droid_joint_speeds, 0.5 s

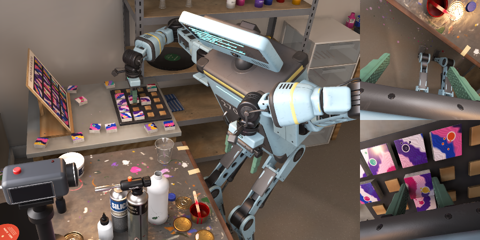R joints 115 109 -95 126 -95 81 37, 289 -517 49, 0 -1 -100, -35 -94 1, 45. L joints 10 135 39 140 127 -65 65, 324 218 212, 0 -2 -100, 0 -100 2, 110. Torso joints 353. Base. Camera 1082 816 1026, -52 -63 -58, -80 60 5

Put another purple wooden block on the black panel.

[-0.05, -0.02, -0.07, -0.02, -0.06, -0.11, 0.01, 0.70, 0.00, 0.00, 0.00, 0.00, 0.00, 0.00, 0.00, 0.00, 0.000, 0.000, 0.000, 0.000]
